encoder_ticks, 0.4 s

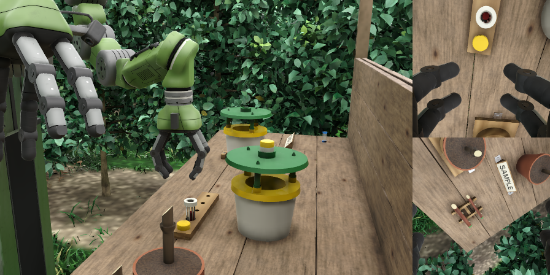R joints 60 -2 81 48 131 133 108, 343 -656 353, 19 -33 -93, 76 -55 35, 126, tips 18 -74 147, 18 74 147, -18 74 147, -18 -74 147. L joints -49 16 40 49 47 -130 -88, 419 -199 164, 2 -3 -100, 100 -9 2, 44, tips 19 30 147, 18 -30 147, -18 -30 146, -18 30 147. Torso joints 807. Base. Camera 540 -1032 453, -8 97 -25, 100 8 0
2733,2026,2975,2594,3537,3564,3281,126,18,-74,147,18,74,147,-18,74,147,-18,-74,147,1486,2231,2506,2608,2587,566,1043,44,19,30,147,18,-30,147,-18,-30,146,-18,30,147,807,0,0,2048

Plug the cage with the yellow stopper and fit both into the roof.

2733,2026,2975,2594,3537,3564,3281,126,18,-74,147,18,74,147,-18,74,147,-18,-74,147,1483,2284,2381,2581,2506,694,886,44,19,31,147,18,-30,146,-18,-29,146,-18,29,147,807,0,0,2048
